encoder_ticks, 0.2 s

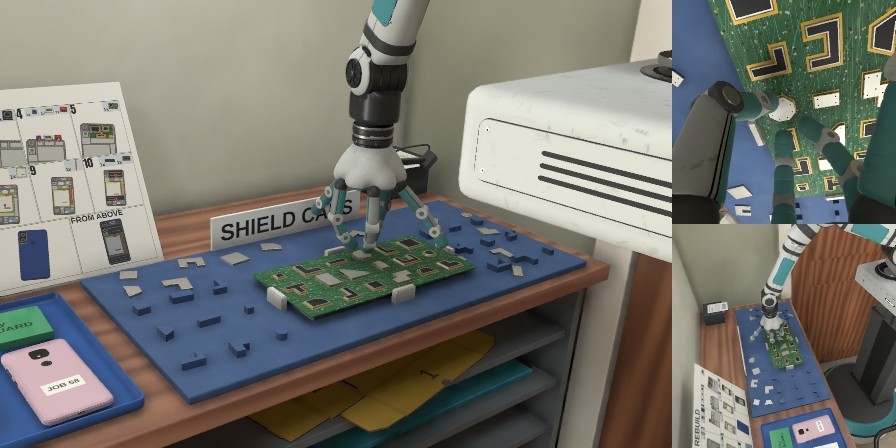R joints 16 57 97 0 26 -121, 573 -143 56, 0 0 -100, -27 96 0, 26, tips 0 -21 146, 109 -35 132, 12 17 146, -12 17 147, -111 -36 131. Torso joints 888. Base. Camera -129 624 474, 66 -66 -36, -69 -72 5
2227,2698,3148,2052,2346,666,26,0,-21,146,109,-35,132,12,17,146,-12,17,147,-111,-36,131,888,0,0,2048

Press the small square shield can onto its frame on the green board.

2242,2691,3157,2052,2345,776,27,0,-21,146,113,-37,129,13,17,146,-13,18,147,-113,-36,129,888,0,0,2048
